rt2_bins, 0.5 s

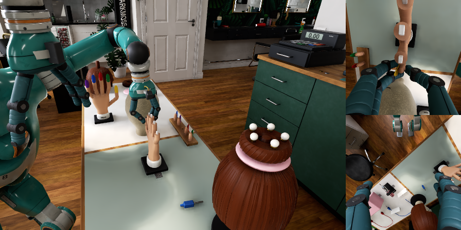R 434 -57 342, 0 0 -100, 0 100 0, 126, tips 0 -75 146, 12 74 147, -12 74 147. L 449 292 151, 8 -2 -100, -76 -65 -5, 3, tips 0 10 143, 12 -15 146, -12 -6 144. Camera 749 -319 533, -27 84 -47, 95 32 2

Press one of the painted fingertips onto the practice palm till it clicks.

0 128 128 128 128 128 128 0 128 128 128 128 128 128 128 128 128 128 128 120 128 128 128 255 128 128 128 128 128 128 128 128 128
